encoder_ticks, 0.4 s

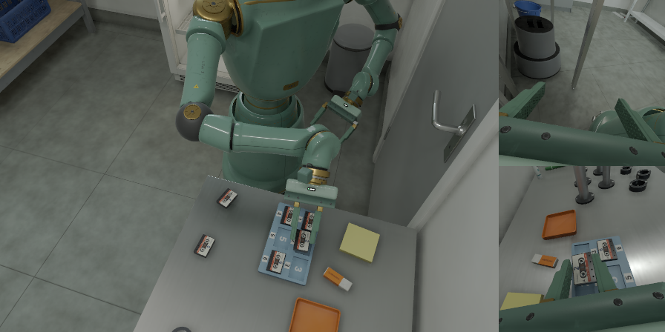R joints 88 37 -82 94 59 -116 -46, 686 -294 863, 63 -54 -56, -65 -76 -1, 32. L joints 5 47 -44 124 -129 34 -49, 318 61 666, 24 -83 -51, -95 -30 4, 110. Torso joints 193. Camera 959 -561 1610, -54 27 -80, 46 89 -1
3048,2468,1119,3117,2721,726,1528,32,2106,2577,1544,3458,579,2432,1485,110,193

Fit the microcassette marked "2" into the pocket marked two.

3020,2416,1110,3071,2726,678,1600,27,2106,2578,1545,3459,578,2433,1485,110,192
